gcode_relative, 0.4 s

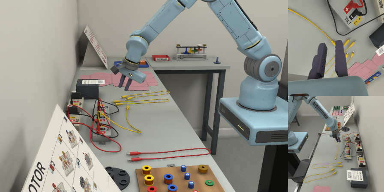R 633 -67 148, 32 -17 -93, 81 -46 37, 18. Base. Camera 711 1104 511, -14 -93 -33, -99 14 2

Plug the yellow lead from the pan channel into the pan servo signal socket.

G91 G1 X-14.1 Y-45.8 Z-51.9 A-19.3 B26.6 C6.3 S18.3
